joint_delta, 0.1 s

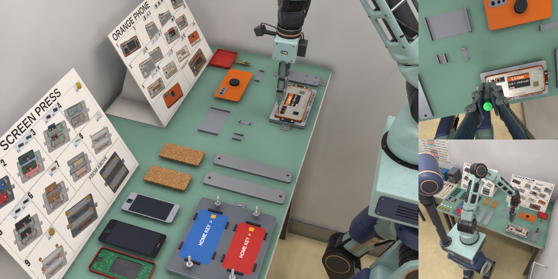R joints -10 33 -50 119 37 44 113, 383 -217 100, 0 0 -100, 7 -100 0, 11. Torso joints 399. Base. Camera 178 984 933, 25 -72 -64, -94 -34 2

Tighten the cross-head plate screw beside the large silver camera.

R537475549501454483328489 B500500500
